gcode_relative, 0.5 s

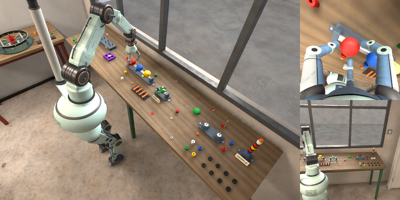R 499 180 96, 1 0 -100, 0 -100 0, 60, tips 0 -38 147, 33 19 147, -33 20 147. Base. Camera -192 -851 1021, 42 49 -76, 76 -65 0

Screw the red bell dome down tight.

G91 G1 X-0.2 Y-0.1 Z0.3 A-0.7 B-0.1 C60.0 S62.4
M100 (index) 1.1 0.5 0.0
M100 (middle) -0.9 -0.1 -0.3
